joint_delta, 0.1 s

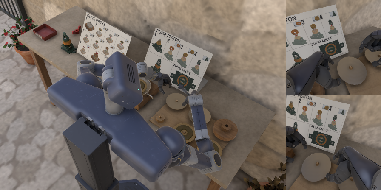R joints 29 47 -70 87 33 -60 54, 572 -13 86, -1 43 -90, 100 1 0, 34, tips 15 13 124, 15 80 125, 6 44 74, -10 40 66, -21 39 59. L joints 52 69 -97 90 56 -42 56, 568 132 86, 0 -42 -91, -100 -1 1, 34, tips 15 -13 124, 15 -81 126, 6 -44 74, -10 -40 66, -21 -39 60. Torso joints 638. Base. Camera -357 -465 1315, 49 42 -76, 65 -76 0

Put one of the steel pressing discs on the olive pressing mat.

R513486495492488514496501t500500500i500500500m500500500r500500500l500500500 L481490494477486516502501t500500500i500500500m500500500r500500500l500500500 B500500500
